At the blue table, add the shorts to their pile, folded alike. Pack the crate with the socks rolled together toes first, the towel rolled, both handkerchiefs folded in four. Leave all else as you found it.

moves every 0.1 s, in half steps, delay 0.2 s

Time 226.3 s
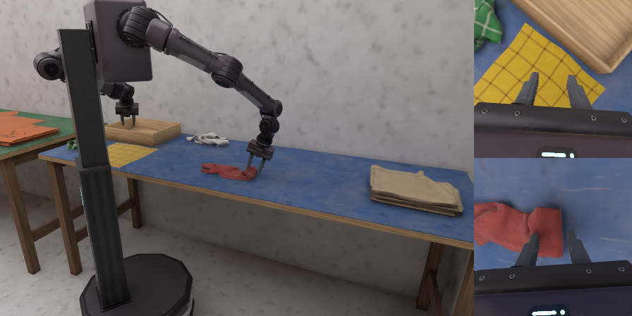C521 R518637580472595510590530468042e490527537 L354607668483588544597508522043e312526581

R500514500500500500500
R500508500
hold
hold
hold
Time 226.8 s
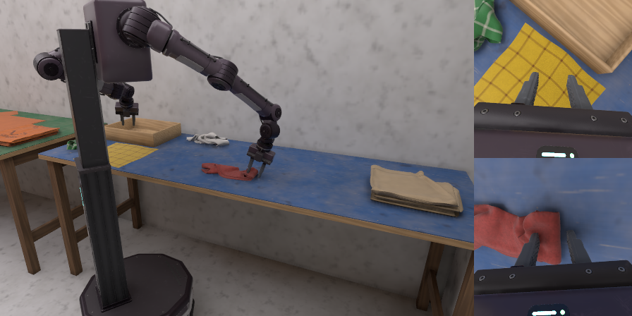C521 R519641580471595510590530469042e487529543 L354607668483588543597508522043e312526581

R493508496502500507497e488506521
R492504501504500514500
R489504504506500515500
R486506504506500515500
R486504501507502516497
R483504502506500518500
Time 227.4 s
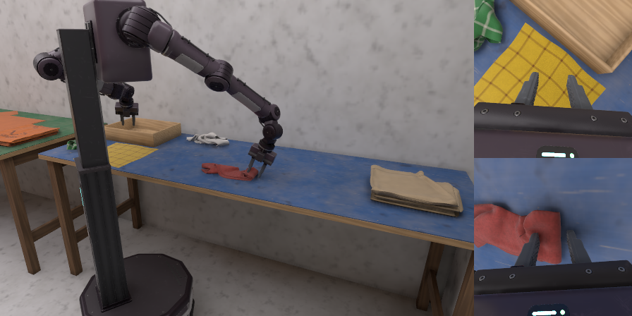C521 R518640581464592513587538469038e483531549 L354607668483588543597508522043e312526581

R485504503506500518497
R479504503506498518500
R483502502503498513497
hold
R494504501502500501497
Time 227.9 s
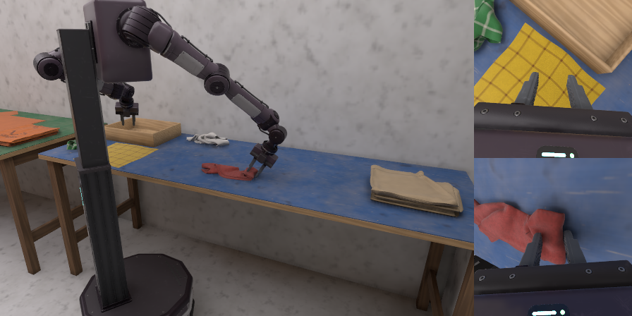C521 R516640581451585517581552472030e481535548 L354607668483588544597508522043e312526581

R496504499
R498502499500500500497
hold
R500500500500502500497
hold
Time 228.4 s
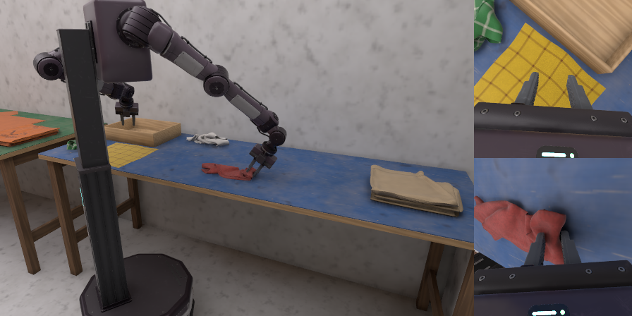C521 R515640581450585517580553472024e481535548 L354607668483588543597508522043e312526581

R500500497500500500497
hold
R498502499500500500497
R500502500501500498495
R502502501499502492495e513484500
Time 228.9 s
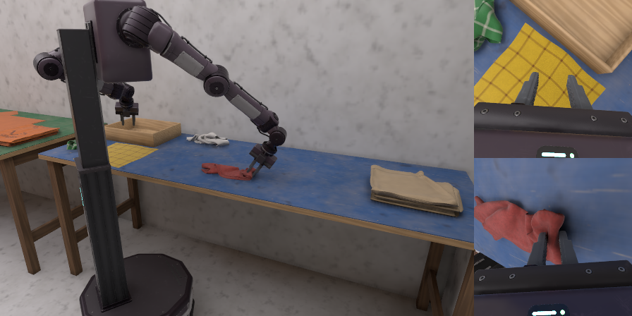C521 R515640581450585518580553472015e481535548 L354607668483588543597508522043e312526581

R498500499495502488500e527466496
R491494498493500484497e546450473
R491490498491498477500e553446445
R493486502490496474500
R496488502490498474500
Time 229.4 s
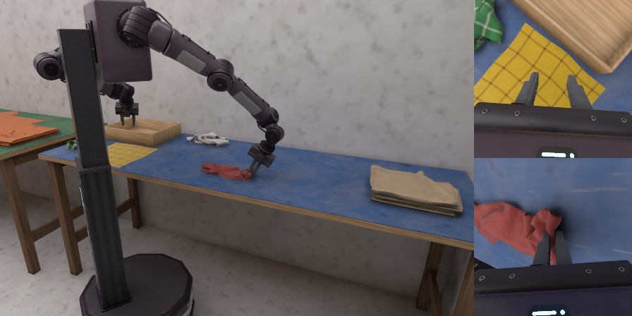C521 R515639581460590515585543469007e490525541 L354607668483588543597508522043e312526581

R493490502490500474497
R492490504490500474500
R490494502492500472500
R492494504492500472500
R490494502490500474500
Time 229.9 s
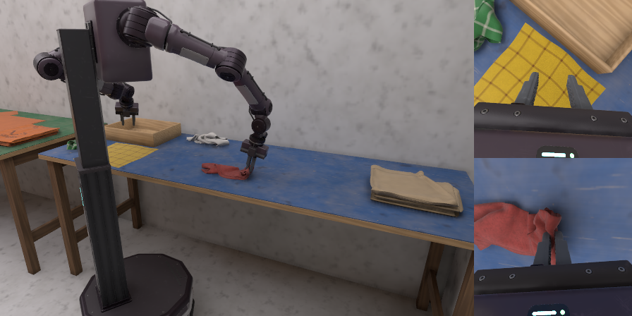C521 R513636582483598506593518468006e496518529 L354607668483588543597508522043e312526581

R489496501490500474500
R487496503490500474500
R487498503492500472500
R486500504492500472500
R485500503489500473500
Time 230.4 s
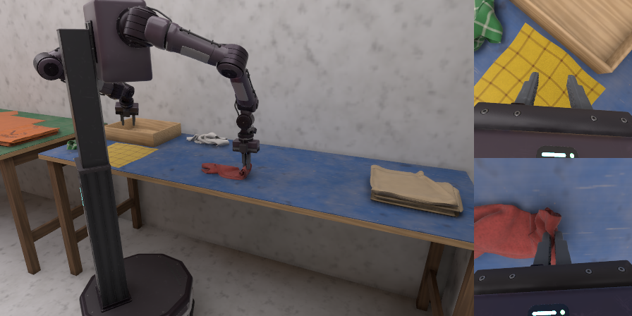C521 R510634583509600497594491467006e496517530 L354607668483588543597508522043e312526581

R485500503489500473500
R486500504490500474500
R485500503490500474500
R483500504490500474500
R483502504490500474500
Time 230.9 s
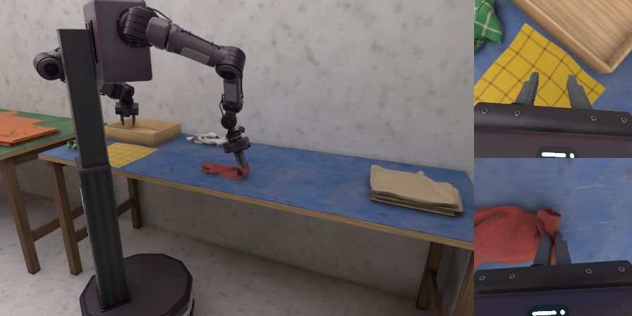C521 R507634584533594488588465469006e493520538 L354607668483588543597508522043e312526581

R486502504492500472500
R483504504492500472500e465526552
R485506503490500474500
R483508504489500473500
R485510503490500474500
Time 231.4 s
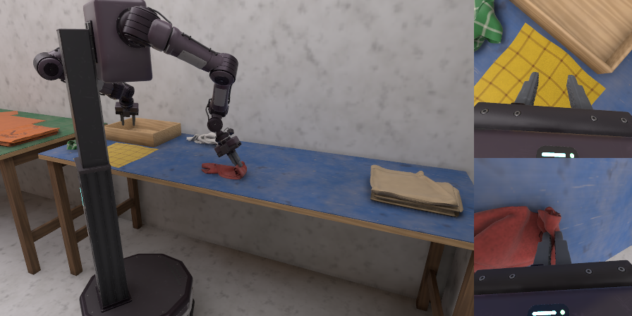C521 R503634586555581481576441473006e485527551 L354607668483588543597508522043e312526581

R486508504492500478500
R492506501496500483500
R494504501
R498502499500500497500
hold
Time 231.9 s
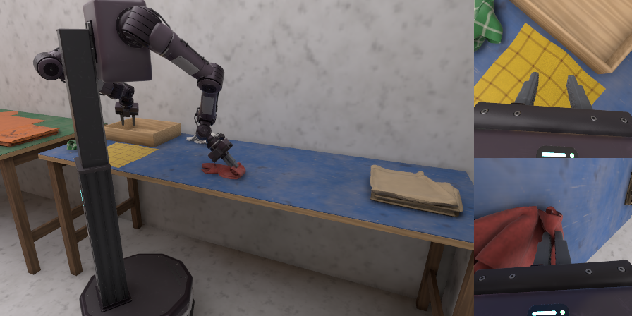C521 R500636587570567476564426478006e474535558 L354607668483588543597508522043e312526581

hold
R494504501498500496500
R490506502496500492500
R489504501496500492500
R490502502498500493500
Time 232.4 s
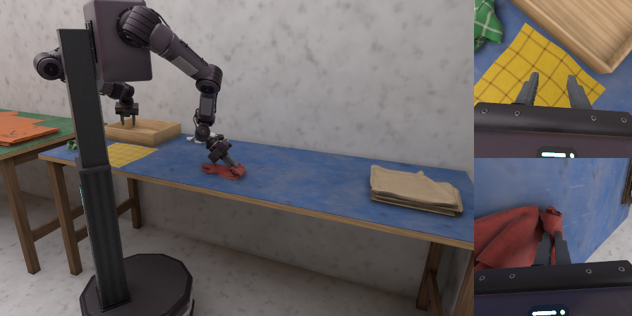C521 R499636587571566475562424478006e471537560 L354607668483588543597508522043e312526581

R494504501499500494500
hold
hold
hold
R500500497500500500505
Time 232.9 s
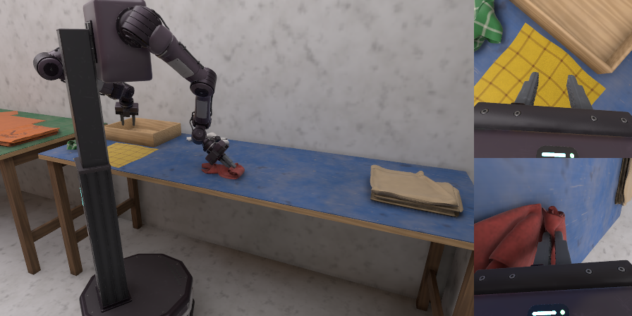C521 R497637588574562474558421479006e468538562 L354607668483588543597508522043e312526581

R503498497500500500506
R504496498
R504496498500500500512
R503498497
R501498498500500500503
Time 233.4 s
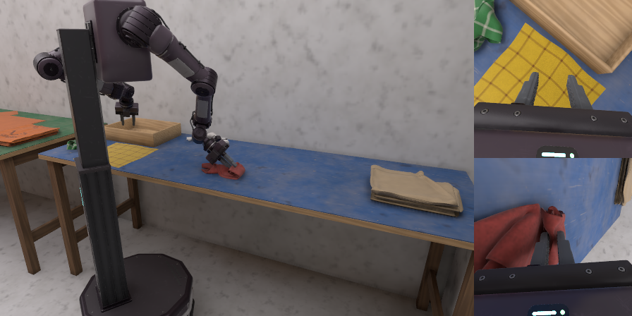C521 R498636588574562474558421480018e469538561 L354607668483588543597508522043e312526581

hold
R497500500
R494500501
R485502503e495510493
R466510513502496504500e495534462
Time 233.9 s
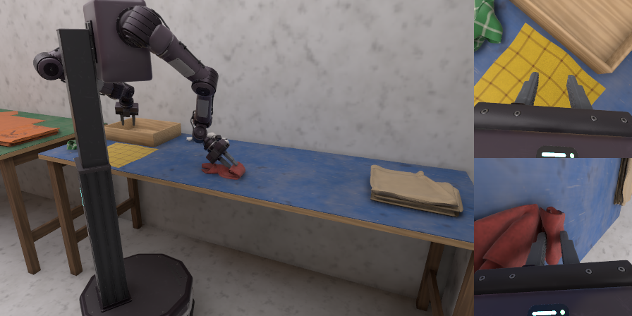C521 R498635588574562474558422480021e469537561 L354607668483588543597508522043e312526581

R469502513502496504503e496554429
R497482497500502497500e494554420
R504476493498504493500e487540440
R488482498500502500508e485528462
R478484505505500512500e493520461
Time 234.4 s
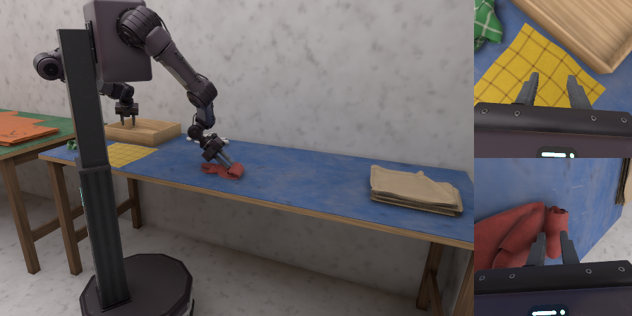C521 R493633589574562474559422479024e467549547 L354607668483588544597508522043e312526581

R479484506508500522505e501516454
R481484505510500526500e501514449
R481486505510500529505e497516451
R483486504511500530500e493516452
R486486504511500530505e489516457
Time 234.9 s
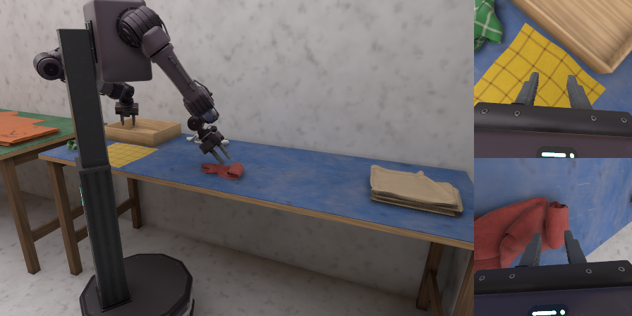C521 R488628591559578479573437474039e466554534 L354607668483588543597508522043e312526581

R492488501510500529500e488512461
R496490499510500529503e484512466
R498492499511500530500e475516471
R499492502511500530504e457524480
R502492501511500530500e437528495
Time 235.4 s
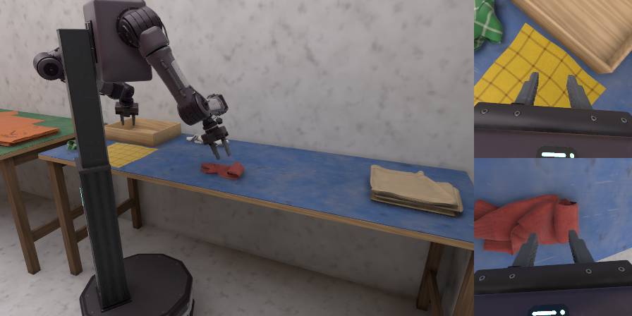C521 R486624592534593488588464469047e461558524 L354607668483588543597508522043e312526581

R502492501510500529503e420530512
R504494498510500529500e412526534
R504498495510500526500
R505500494508500522500
R504500495506500515500
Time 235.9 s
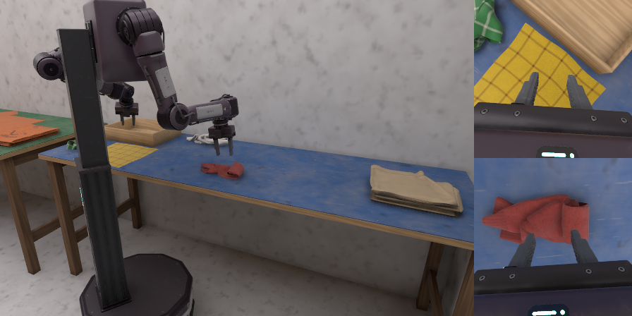C521 R487622592507600498594493467054e441564530 L354607668483588543597508522043e312526581

hold
R500502500500500500503
hold
R501500498
hold
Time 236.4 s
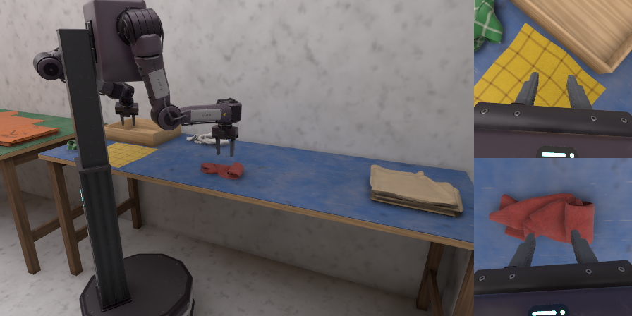C521 R487622591500600500594500467054e437564535 L354607668483588544597508522043e312526581

hold
hold
R514508493502500507497e502502507
R530516489504500514495e510498513
R545524483508500519500e523492522
R553528479508500525500e540486527
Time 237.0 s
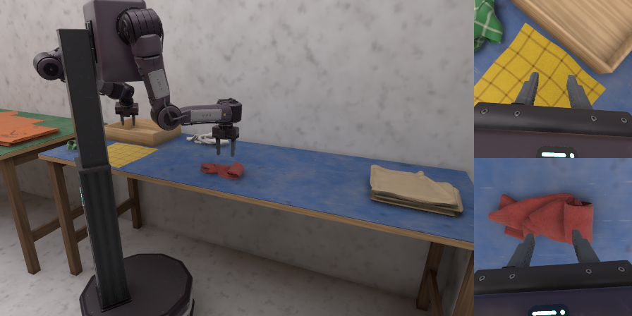C521 R489623590496600501594504467057e437564537 L354607668483588543597508522043e312526581

R551530480510500526495e548482527
R542528483511500527500e554480519
R531528484511502527497
R520526491510500526496
R508526496506500515500
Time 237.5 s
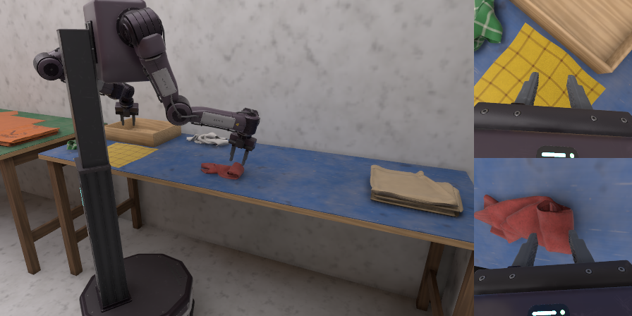C521 R502630586471595510590530469044e452559542 L354607668483588543597508522043e312526581

R503526500502500504500
R498528499500500500500
R500526497
R500522497
R498516499
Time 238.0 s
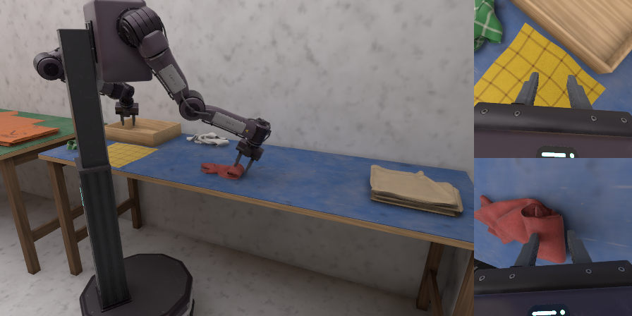C521 R504637585461591513586541470043e460556540 L354607668483588543597508522043e312526581

R498510499
hold
hold
hold
R496502499502500507495
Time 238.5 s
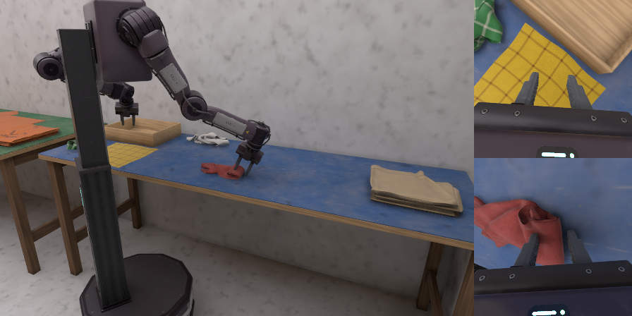C521 R504640585462591513586540470043e460556539 L354607668483588543597508522043e312526581

R493502499504500514500
R490504502506500515500
R487504503506500515500
R482502503504500517500
R483500504506500515495
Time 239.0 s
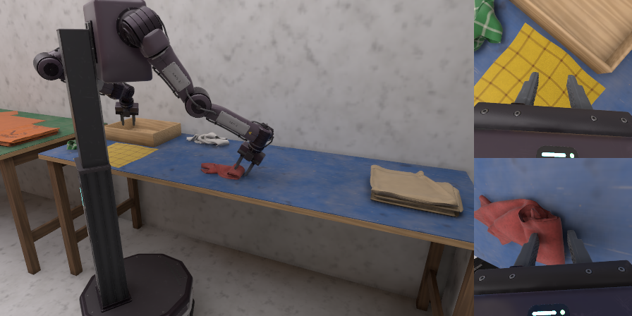C521 R503639585453587517582550471038e466552540 L354607668483588544597508522043e312526581

R486500504504500511500
R495496503502500504495
hold
R498500499500500500495
R498500499
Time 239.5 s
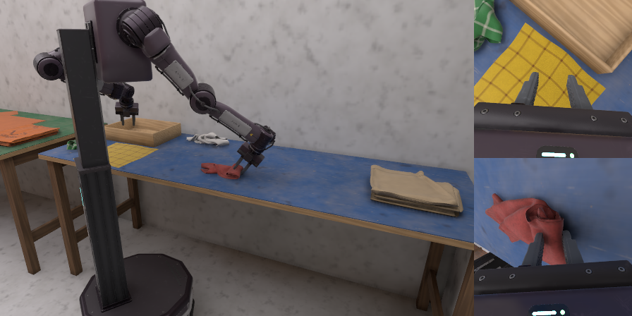C521 R501639586446582519578557473028e469550541 L354607668483588543597508522043e312526581

R500500500501500498495
R500500500500500497500
R498500499498500499495
hold
R498502499500500500496
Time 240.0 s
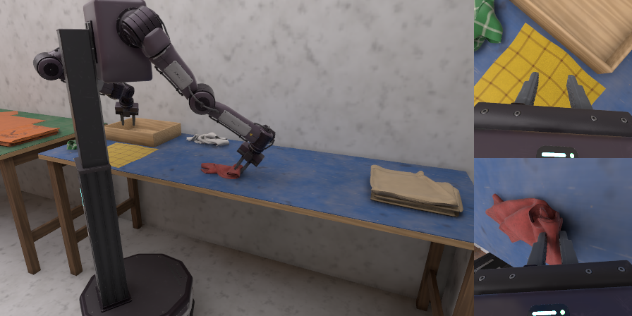C521 R501638586447583518578556473014e468550541 L354607668483588543597508522043e312526581

hold
R498502499500500500497
hold
R500502500500500500497
hold
R498502499500500500497
hold
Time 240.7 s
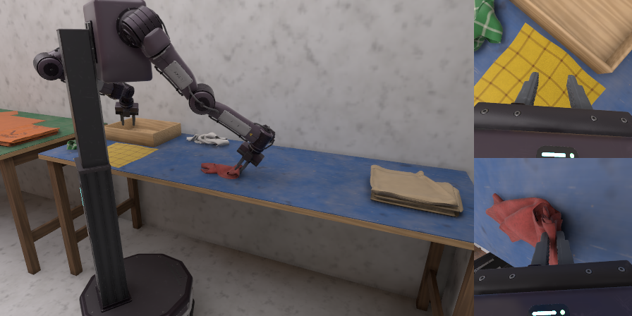C521 R501638586447583518578556473010e469550541 L354607668483588543597508522043e312526581

R498500499498500493500
R497496500496500486500
R494492501494500482500
R493488502492500475500
R492488501492500472500
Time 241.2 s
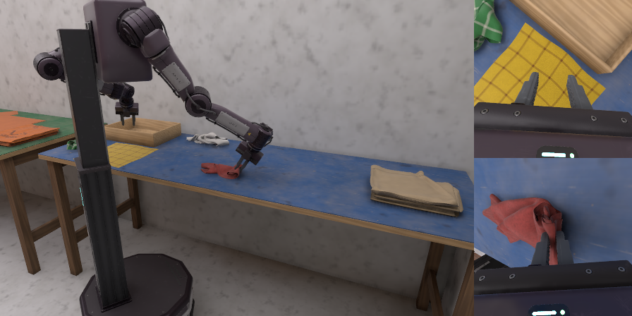C521 R501637586454588516583548471010e462554541 L354607668483588543597508522043e312526581

R492490501490500474500
R490490502489500473500
R490490502490500471500
R490490502492500472500
R490492502490500474500
